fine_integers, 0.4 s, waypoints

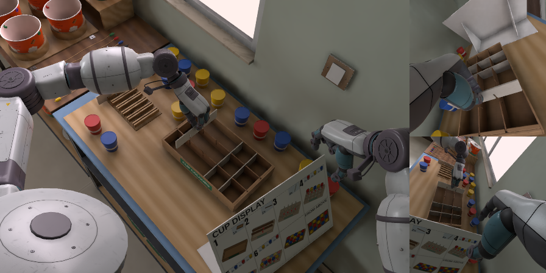R 653 -359 390, 0 0 -100, 64 77 0, 48, tips 22 11 153, 22 104 155, 8 55 93. L 748 64 126, 0 -10 -99, 8 99 -10, 0, tips 21 -49 152, 25 -67 155, 9 -56 79. Camera 112 -285 1169, 49 24 -84, 48 -88 2
65314,-35917,38981,10693,29528,41,4844,2183,1063,15344,2184,10433,15461,847,5461,9251,74811,6393,12604,1306,31332,-1625,0,2127,-4923,15243,2479,-6688,15451,871,-5561,7884

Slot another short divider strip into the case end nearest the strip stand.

65360,-35906,39052,10695,29530,40,4918,2181,1095,15345,2183,10529,15462,846,5459,9238,74815,6393,10604,1308,31335,-1629,0,2236,-6032,14860,2665,-5615,15006,872,-5560,7870
